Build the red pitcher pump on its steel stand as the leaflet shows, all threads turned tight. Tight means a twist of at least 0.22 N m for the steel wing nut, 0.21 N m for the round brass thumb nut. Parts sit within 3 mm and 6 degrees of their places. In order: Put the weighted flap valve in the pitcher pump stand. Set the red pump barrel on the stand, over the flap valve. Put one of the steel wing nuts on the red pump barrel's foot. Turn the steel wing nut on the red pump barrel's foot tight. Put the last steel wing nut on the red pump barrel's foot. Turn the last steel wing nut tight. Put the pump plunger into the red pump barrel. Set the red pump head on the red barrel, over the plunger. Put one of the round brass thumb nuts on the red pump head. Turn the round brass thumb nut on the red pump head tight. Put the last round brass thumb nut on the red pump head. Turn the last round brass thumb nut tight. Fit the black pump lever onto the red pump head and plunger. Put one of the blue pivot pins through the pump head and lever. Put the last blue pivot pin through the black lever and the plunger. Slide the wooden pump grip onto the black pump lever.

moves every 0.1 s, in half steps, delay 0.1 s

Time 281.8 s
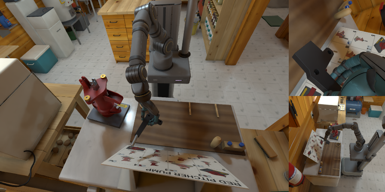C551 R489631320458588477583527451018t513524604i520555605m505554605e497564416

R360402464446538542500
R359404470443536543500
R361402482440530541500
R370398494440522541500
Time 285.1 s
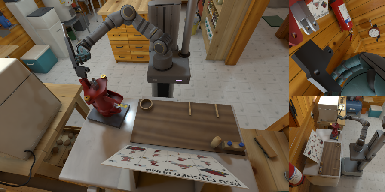C551 R416587375470469410595491471018t512523604i520554605m505554605e469580466

R503500499498498495500
R503502499495494492500
hold
hold
hold
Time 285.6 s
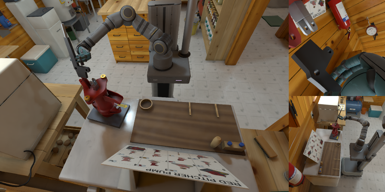C551 R416587375471468410596488473018t512523604i520554605m505554605e468581466

hold
R503504497
R504508495498500499500
R504512495
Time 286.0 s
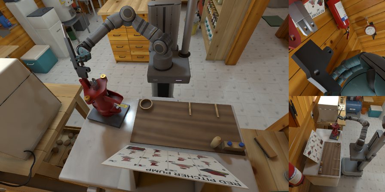C551 R416588375471468410596487474018t512523604i520554605m505554605e468582466

R503510499
R501506503
R502502505503500499500
R502498501507500498500
